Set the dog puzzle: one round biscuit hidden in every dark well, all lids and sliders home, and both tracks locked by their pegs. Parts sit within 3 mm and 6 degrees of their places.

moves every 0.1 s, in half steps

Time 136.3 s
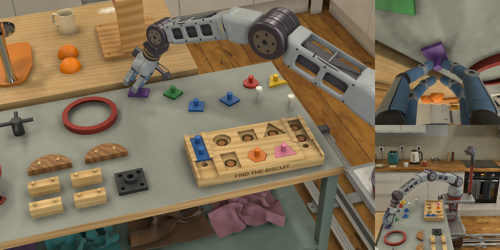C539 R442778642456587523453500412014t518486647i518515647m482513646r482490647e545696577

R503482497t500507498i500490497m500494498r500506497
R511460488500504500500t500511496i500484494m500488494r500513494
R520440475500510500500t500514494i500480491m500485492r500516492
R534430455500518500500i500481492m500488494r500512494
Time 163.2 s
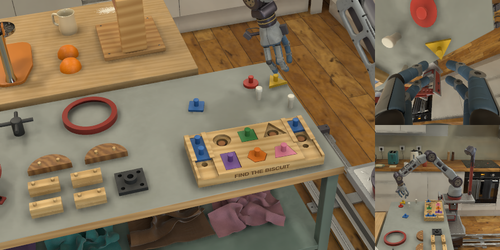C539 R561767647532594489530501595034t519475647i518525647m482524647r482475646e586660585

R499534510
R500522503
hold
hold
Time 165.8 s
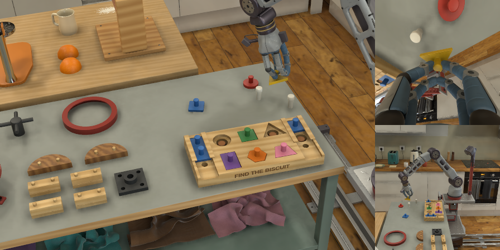C539 R559764630532594488534500594009t519488647i518513646m482504644r482493644e586653576

R485496393500506500500
R482500393500506500500
R485500393500508500500
R484500394497508500500
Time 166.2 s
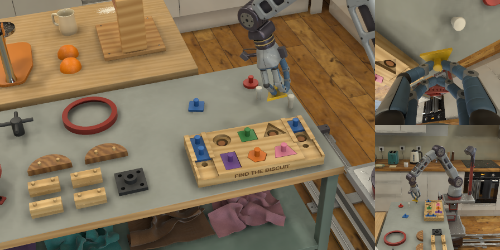C539 R556764608532594488538499592009t519488647i518513646m482504644r482493644e587646564

R485498393497506500500
R484500394499506501500
R484498394500506500500
R484500400500508500500
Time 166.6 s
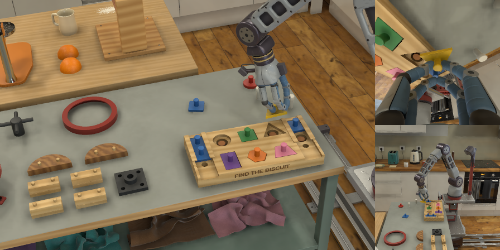C539 R552764587531594486542499591009t519488647i518513646m482504644r482493644e588641553

R487502417
R492506435497504500500
R493510461
R495512479
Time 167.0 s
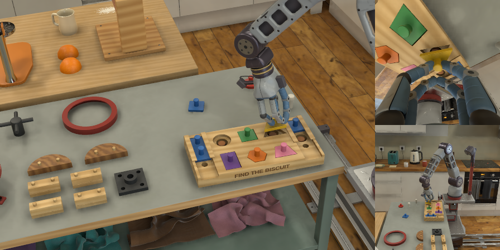C539 R551765575531594485544500590009t519488647i518513646m482504644r482493644e588639547

R498510493
R500506497
R501504501
hold
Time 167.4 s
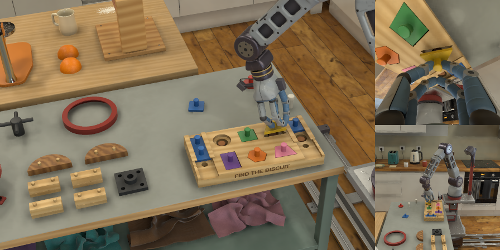C539 R551766574531594485544500590009t519488647i518513646m482504644r482493644e587640547

hold
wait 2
R499500499500504500500
R499502499500506500500
R500506500500506500500
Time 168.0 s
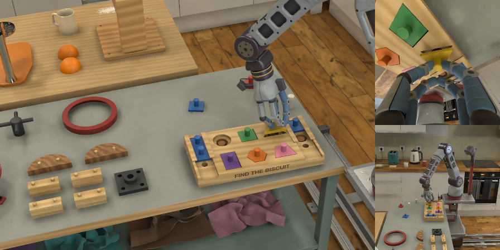C539 R551767574530594484547500588009t519488647i518513646m482504644r482493644e587640547

R500510500
R500512500
R500512500
R500512500
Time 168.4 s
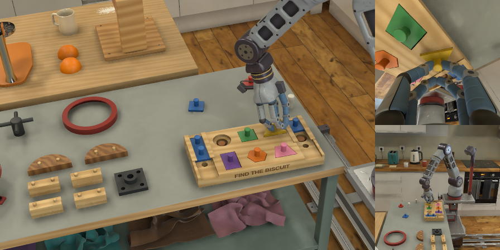C539 R551769574530594484547500588009t519488647i518513646m482504644r482493644e586641548

R500512500
R500508500
R500504500
hold
hold
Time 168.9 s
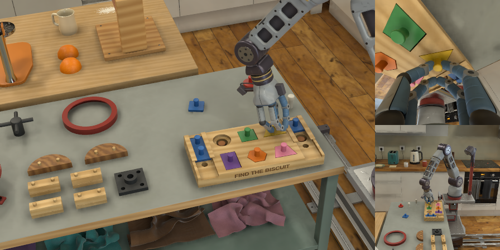C539 R551771574530594484547500588009t519488647i518513646m482504644r482493644e585641549

hold
R500502500t500507497i500490496m500494497r500506497
Rt501500500i500499500m500499500r500501500
Rt500499500i500501500m500501500r500499500
hold
R500500500t500499500i500501500m500501500r500499500
R500498500r500499500
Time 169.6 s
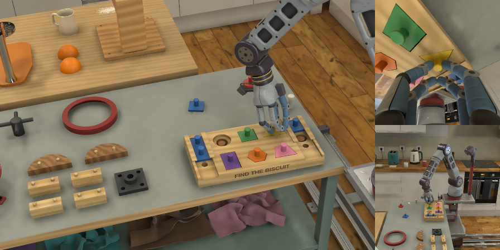C539 R551771574530594484547500588014t519486647i518516647m482506644r482491644e585641549

R500490500t500495500i500505500m500505500r500495500
R500480500t500492499i500508499m500513501r500490501
R499468504t500490500i500510500m500517502r500486502
R499462513i500506500
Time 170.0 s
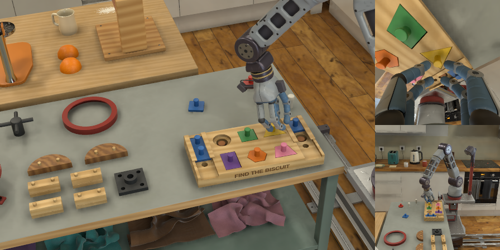C539 R551767574530594484547500588028t519478647i518522646m482517646r482482645e587640548

R496470534m500508501
R493486557
R489498582
R488500598m500501500r500499500
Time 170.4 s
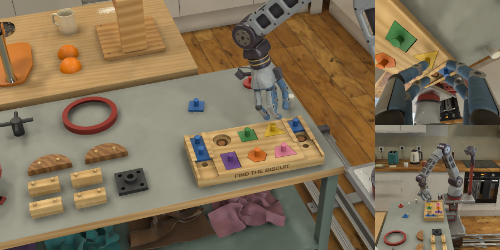C539 R549763583530594483548500588034t519475647i518525647m482524646r482476646e587641552

R485502607
R485500609
R486500612
R486500612
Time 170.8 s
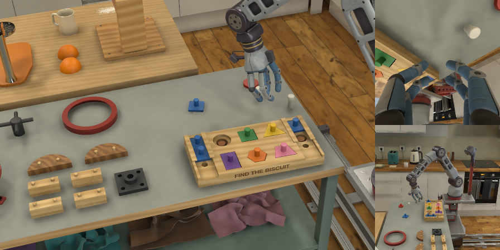C539 R546763604530594483548501588034t519475647i518525647m482525646r482475646e582648564

R484502611
R484502611
R485502609
R487502605501498501500
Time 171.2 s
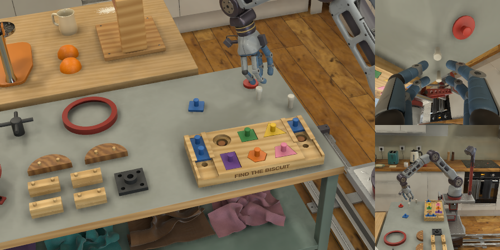C539 R542763630530594483548501588034t519475647i518525647m482525646r482475646e578659578

R489508591
R490518573
R493530546
R497538524
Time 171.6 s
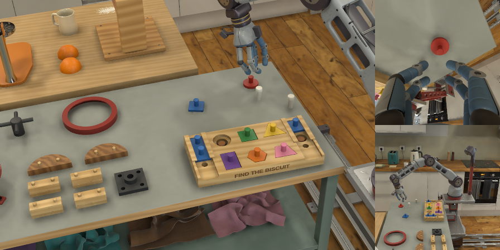C539 R540767645530594483547501588034t519475647i518525647m482525646r482475646e575670587

R500532508
R500522503
R500510500
hold
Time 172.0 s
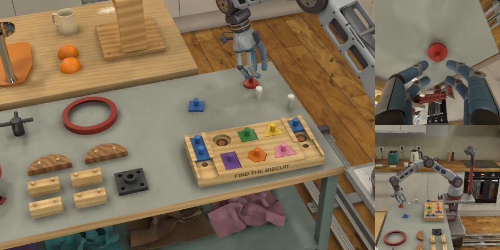C539 R540772646530594483547501588034t519475647i518525647m482525646r482475646e574672589

hold
hold
hold
R500514500t500505499i500496500m500497500r500503500
R500528500t500506499i500495500m500495500r500504500
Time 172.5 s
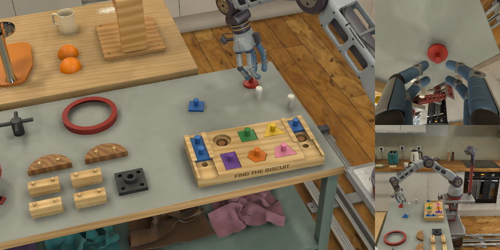C539 R540774646530594484547501588030t519477647i518523647m482523646r482477646e574672589

R500532500t500506500i500495500
R500524500t500504500i500495500m500495500r500504500
R499514501t500504500i500495500m500495500r500504500
Rt500505500i500495500m500495500r500504500
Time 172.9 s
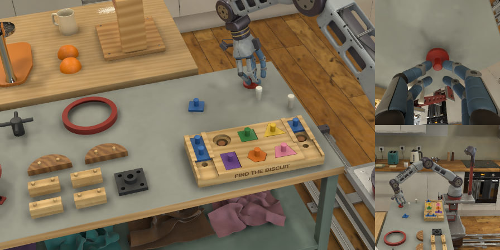C539 R540778646530594484547501588018t519483646i518517647m482517646r482481646e573675590

R500500500i500495500m500495500r500504500
Rt500504500i500495500m500495500r500504500
Rt500505500i500495500m500495500r500504500
Rt499500500i500500499m500496500r500504501
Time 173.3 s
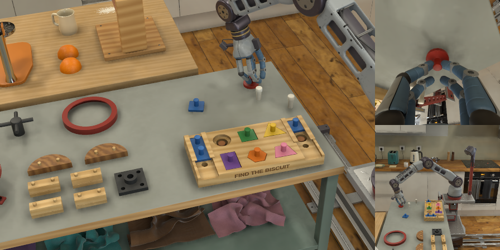C539 R540778646530594484547500588012t519487647i518515647m482512647r482486646e573675590

R500498500i500500499r500504500
R500492500t500502499i500497499m500499500r500501500
R498480496t500508497i500490497m500493497r500506497
R492460482t500513495i500483494m500487494r500512494
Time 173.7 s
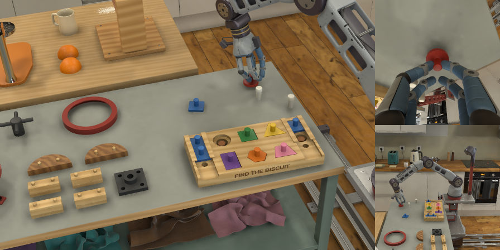C539 R540775646530594484547500588011t518487647i518514647m482507645r482491645e574674590

R487442464500502500500t500514494i500479491m500484492r500515492
R478444436500504500500r500512494
R470458412500506500500r500511495
R464478395499508499500
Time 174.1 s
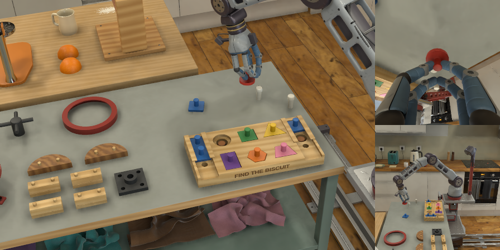C539 R535765632529594483549500587009t518488646i518513647m482504644r482493644e574664581

R464492392499508499500
R461500390500508500500
R462500388500506500500
R462500388500506500500
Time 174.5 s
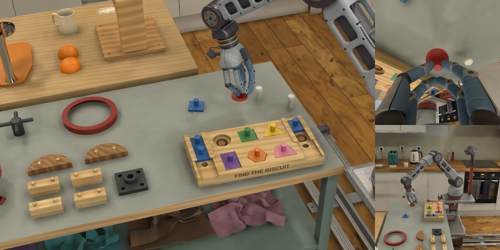C539 R528765609529594482554499584009t518488646i518513647m482504644r482493644e572657569

R462500388497508500500
R461498390499508501500
R461500390499508501500
R461500390500506500500
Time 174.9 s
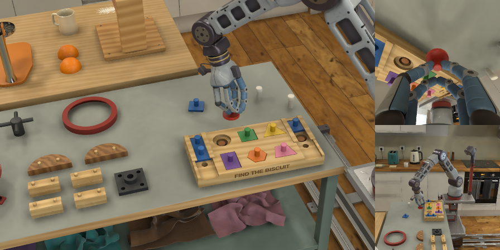C539 R520765586528594481558500581009t518488646i518513647m482504644r482493644e570653558

R464500392499506499500
R467500404497506500500
R475502422499506501500
R483506448
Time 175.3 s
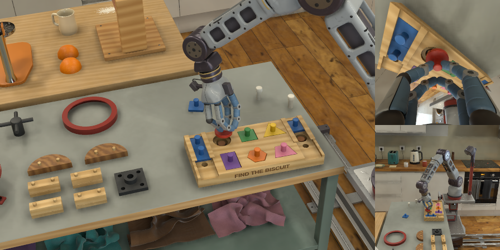C539 R514765568527594480561500579009t518488646i518513647m482504644r482493644e568651549

R491508472
R495508490i499481491
Ri499481491
R500502500i499481491
Ri499481492
Ri499481492
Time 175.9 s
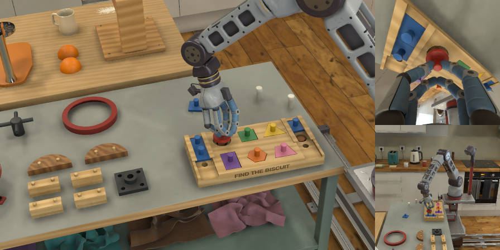C539 R513766565527594479561500579009t518488646i518513647m482504644r482493644e567651548

Ri499481492
Ri499481491
Ri499481491
Ri498481491
Ri498481492
Ri498481492
R499502501i498481492
R499506501i498481491
R500508500i498481491
R500510500i498481491
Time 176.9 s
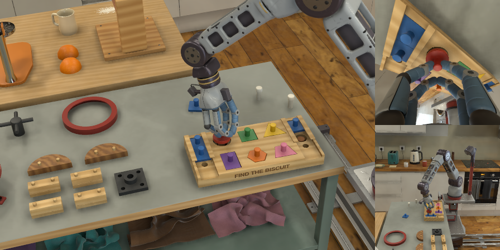C539 R513767566527594479561500579009t518488646i518513647m482504644r482493644e566652548

R500512500i498481492
R500512500i498481492
R500512500i498481492
R500500500i498481491
